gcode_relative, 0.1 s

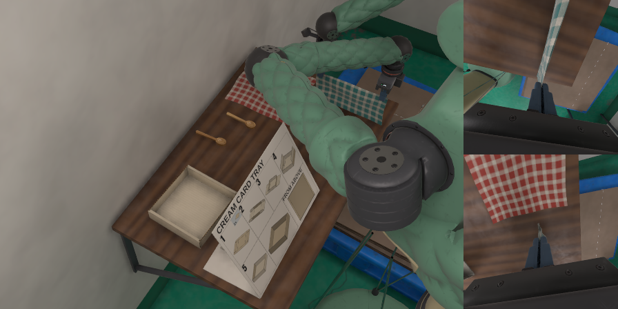R 679 -333 142, 0 0 -100, 33 -94 0, 2. L 465 -407 143, -1 0 -100, 33 -95 0, 2. Base. Camera -150 799 1534, 45 -39 -81, -66 -75 -1

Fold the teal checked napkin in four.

T1 G91 G1 X2.7 Y-8.3 Z-0.6 A0.2 B0.3 C0.2 S4.1
T2 G91 G1 X2.8 Y-7.6 Z0.1 A0.0 B0.0 C0.0 S4.1
